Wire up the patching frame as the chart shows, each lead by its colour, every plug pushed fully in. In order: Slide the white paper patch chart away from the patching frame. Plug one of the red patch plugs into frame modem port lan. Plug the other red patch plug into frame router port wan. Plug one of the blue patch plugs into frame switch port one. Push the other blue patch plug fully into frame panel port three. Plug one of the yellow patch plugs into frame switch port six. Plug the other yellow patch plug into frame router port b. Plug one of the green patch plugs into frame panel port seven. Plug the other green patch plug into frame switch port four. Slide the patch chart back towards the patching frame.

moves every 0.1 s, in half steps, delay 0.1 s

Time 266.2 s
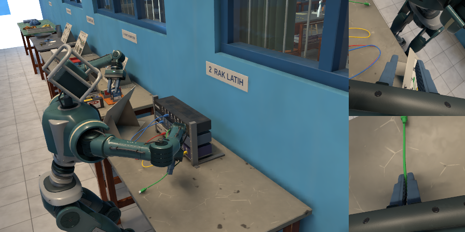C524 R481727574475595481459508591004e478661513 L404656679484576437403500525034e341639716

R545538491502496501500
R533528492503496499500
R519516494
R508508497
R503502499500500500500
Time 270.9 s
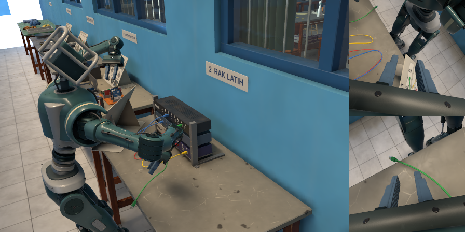C524 R458713563444582489481500598028e468646500 L403637679483576437403500525034e340619716

B462526499
B463525499
B471520500
B483511500
hold
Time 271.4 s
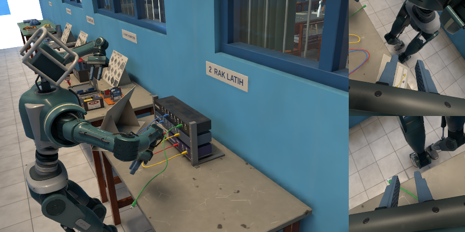C524 R436712564444582489481500598028e447646501 L381636680484576437403500525034e319619718

hold
hold
hold
hold
hold
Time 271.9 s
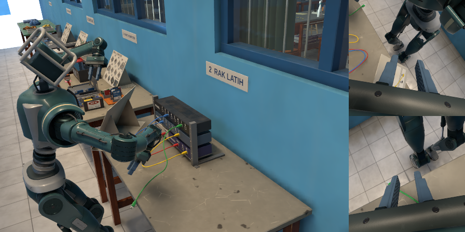C524 R435712564444582489481500598028e446646501 L380636680484576437403500525034e318619718

hold
B500498500
B502494500
B503487501
B505480502
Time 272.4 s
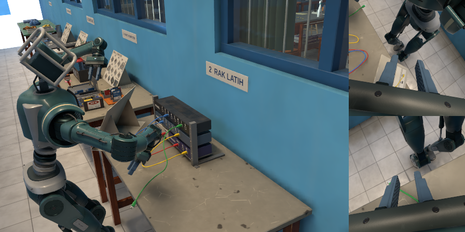C524 R436712563444582489481500598028e446646500 L381636679484576437403500525034e318619717

B506474502
B508470502
B508467502
B508466503
B508466503
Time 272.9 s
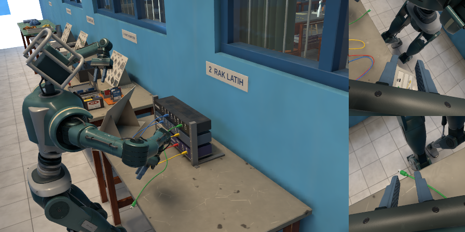C524 R447712553444582489480500598028e457646491 L391636669484576437403500524034e327619707

B509467503
B508470502
B506474502
B505479502
B504486501
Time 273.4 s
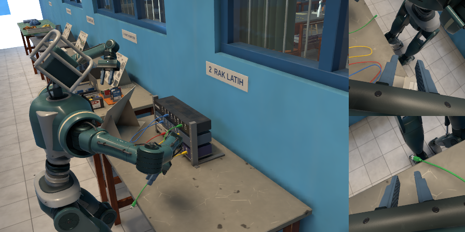C524 R459712542444582488479500598028e470646479 L402636657485576437403500524034e339619694

B502492500
hold
hold
hold
hold
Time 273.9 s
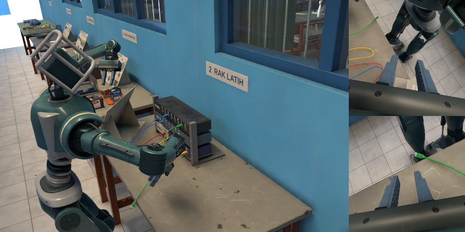C524 R461712540444582488479500598028e473646477 L404636655485576437403500523034e341619691

hold
hold
hold
R494508508502490496500
R485518519502478492500
R476530537504462488500
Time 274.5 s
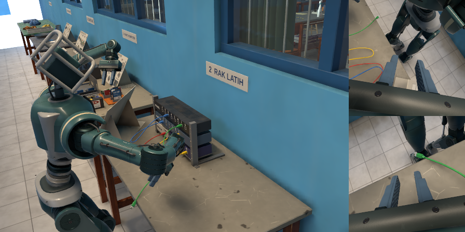C524 R460713541446583486474500597028e474646478 L404636655485576437403500523034e341619691

R469540551507450486500
R462548559510444485500
R461550561510444485500
R461552561512444486500e525524603
R462556559514448487500e516524599
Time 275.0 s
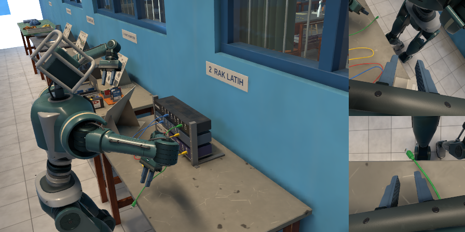C524 R451725555468590471433500574028e483651499 L404636655485576437403500523034e341619691

R472562544514460491500
R484564526509474496500
R494552511504488497500
R500534504
R500516500
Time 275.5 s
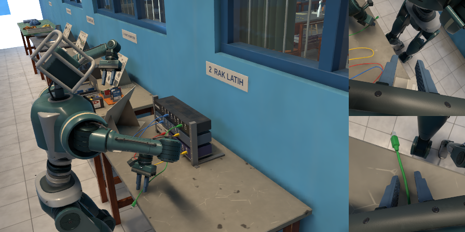C524 R447740564482594470415500553028e484659516 L404636655485576437403500523034e341619691

hold
hold
hold
R500500500500500500471
hold
hold
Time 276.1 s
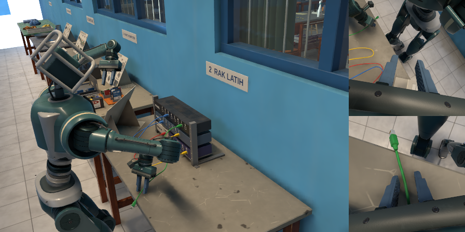C524 R447741564482594471416500554025e484660517 L404636655485576437403500523034e341619691

hold
hold
hold
hold
hold
